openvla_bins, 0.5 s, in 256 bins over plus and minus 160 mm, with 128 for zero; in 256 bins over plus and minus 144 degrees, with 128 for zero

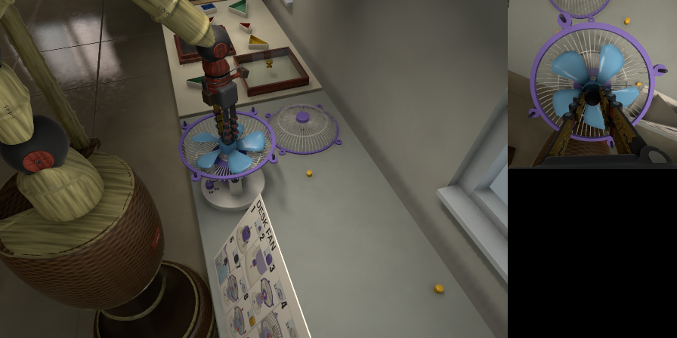R -82 -107 997, 4 67 75, 68 53 -51, 31. Base. Camera 1684, -5 -66 -75

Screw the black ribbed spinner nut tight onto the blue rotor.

128 128 128 128 128 128 85 128 128 128
